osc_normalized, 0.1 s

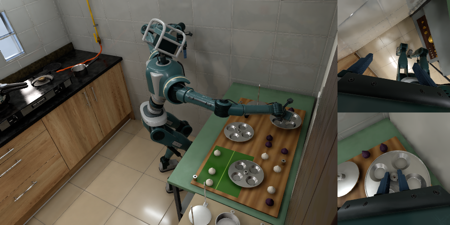R 635 -493 85, 63 32 -71, 46 -89 0, 21. L 251 299 267, 0 0 -100, 0 -100 0, 110. Base. Camera -265 -1489 1143, 15 78 -61, 95 -27 -12

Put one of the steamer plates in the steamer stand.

[-0.038, 0.047, 0.121, -0.005, 0.003, -0.068, 1.00, 0.000, 0.000, 0.000, 0.000, 0.000, 0.000, -1.00, 0.000, 0.000, 0.000]
